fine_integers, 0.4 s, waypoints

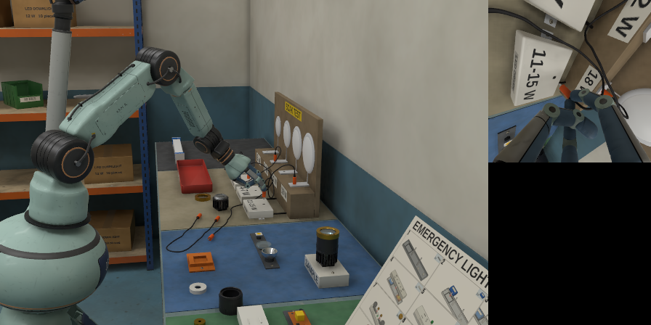R 562 315 87, 71 -13 -69, 68 -12 72, 16, tips 0 28 102, 8 5 146, -9 5 147. Base. Camera 180 -1383 673, 18 95 -27, 98 -19 0
56204,31533,8743,18645,15706,6658,1603,0,2809,10176,803,489,14587,-903,548,14690,0,0,0

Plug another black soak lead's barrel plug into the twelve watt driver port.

56353,31583,7352,18633,15728,6659,111,0,2824,10257,-44,405,14185,-84,522,14347,-2,17,0
